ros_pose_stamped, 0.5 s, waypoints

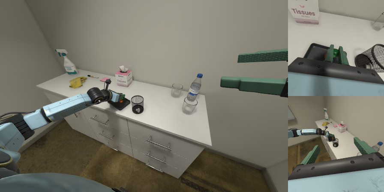R 367 -82 411, 44 84 -31, 90 -40 18, 110. L 550 386 70, 84 -16 -52, -19 -98 0, 16. Camera 101 33 495, 73 30 -62, 38 -93 0
right_pose: {position: {x: 0.3672, y: -0.0818, z: 0.4113}, orientation: {x: -0.650, y: -0.483, z: -0.528, w: 0.257}}
right_gripper: {position: 0.1100}
left_pose: {position: {x: 0.5496, y: 0.3863, z: 0.0705}, orientation: {x: 0.869, y: -0.083, z: 0.485, w: 0.047}}
left_gripper: {position: 0.0156}

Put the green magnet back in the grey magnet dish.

right_pose: {position: {x: 0.3673, y: -0.0818, z: 0.4113}, orientation: {x: -0.650, y: -0.483, z: -0.528, w: 0.256}}
left_pose: {position: {x: 0.5073, y: 0.3819, z: 0.0694}, orientation: {x: 0.866, y: -0.100, z: 0.486, w: 0.061}}
left_gripper: {position: 0.0136}
